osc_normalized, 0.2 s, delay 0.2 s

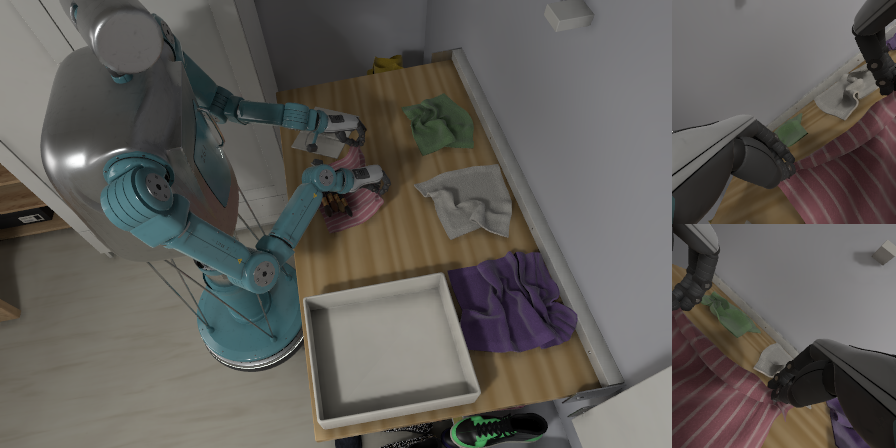R 526 -30 883, 31 9 -95, 94 10 31, 0, tips 15 42 125, 27 48 125, 3 51 126. L 504 149 887, 31 0 -95, -94 -13 -31, 0, tips 15 -44 122, 20 -57 125, 4 -54 124. Base. Camera 372 -790 1915, 1 55 -84, 98 -18 -11

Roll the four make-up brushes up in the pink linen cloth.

[0.023, 0.001, -0.006, -0.011, 0.007, 0.001, 1.00, 0.000, 0.000, 0.000, 0.000, 0.000, 0.000, 0.000, 0.000, 0.000, 0.023, 0.002, -0.007, 0.000, 0.000, 0.000, 1.00, 0.000, 0.000, 0.000, 0.000, 0.000, 0.000, 0.000, 0.000, 0.000, 0.000, 0.000, 0.000]
